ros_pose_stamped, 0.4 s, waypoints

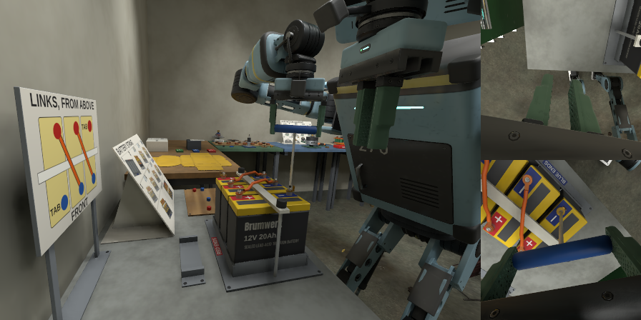R 383 -77 326, 0 0 -100, -74 67 0, 99. L 470 176 334, -1 0 -100, -34 -94 1, 20. Base. Camera 751 364 352, -44 -88 -19, -90 44 5
right_pose: {position: {x: 0.3828, y: -0.0767, z: 0.3257}, orientation: {x: 0.405, y: -0.914, z: -0.002, w: 0.000}}
right_gripper: {position: 0.0991}
left_pose: {position: {x: 0.4704, y: 0.1763, z: 0.3337}, orientation: {x: 0.985, y: -0.174, z: -0.003, w: 0.002}}
left_gripper: {position: 0.0198}
base: {forward: 0.0000, left: 0.0000, turn_left: 0.000}

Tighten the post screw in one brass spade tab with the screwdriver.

right_pose: {position: {x: 0.3826, y: -0.0765, z: 0.3205}, orientation: {x: 0.407, y: -0.913, z: -0.002, w: 0.001}}
right_gripper: {position: 0.0891}
left_pose: {position: {x: 0.4704, y: 0.1760, z: 0.3337}, orientation: {x: 0.985, y: -0.174, z: -0.003, w: 0.002}}
base: {forward: 0.0004, left: 0.0005, turn_left: 0.000}
